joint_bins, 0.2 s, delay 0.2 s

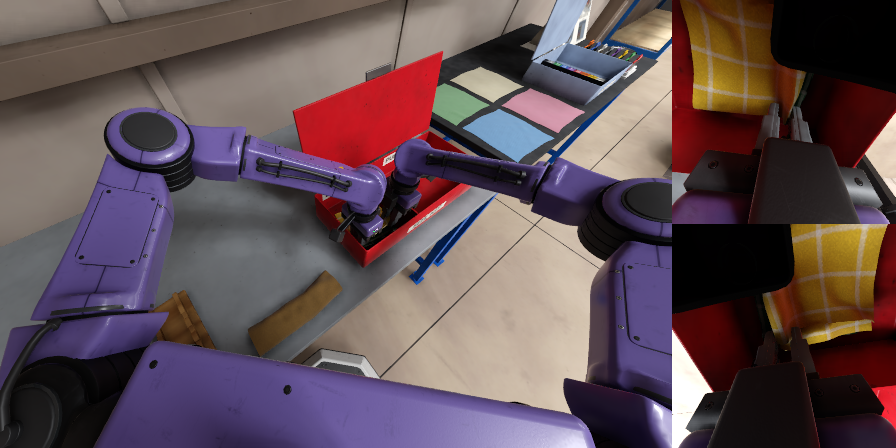R joints 101 24 65 83 -47 -84 -59, 536 -81 42, -7 6 -100, 69 72 0, 20. L joints 106 15 63 98 -56 -76 55, 454 -2 43, 3 -2 -100, -69 -72 0, 16. Torso joints 746. Base. Head 9 56. Camera 121 11 600, 55 8 -83, 15 -99 0

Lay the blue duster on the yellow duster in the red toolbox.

126 131 131 131 125 126 131 55 127 128 130 129 127 126 131 43 128 128 128 128 128 128
